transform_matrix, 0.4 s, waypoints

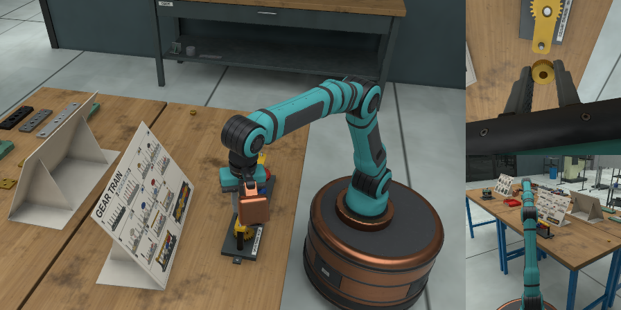R 547 676 1044, 0 0 -100, -95 -32 0, 26. Base. Camera 450 1477 1818, 12 -79 -60, -99 -15 0
matrix: 0.316 -0.949 0.003 0.547 -0.949 -0.316 0.000 0.676 0.001 -0.003 -1.000 1.044; gripper: 0.026
base: 0.000 0.000 0.000

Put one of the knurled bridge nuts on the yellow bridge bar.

matrix: 0.316 -0.949 0.003 0.550 -0.949 -0.316 -0.001 0.669 0.002 -0.003 -1.000 1.027; gripper: 0.017
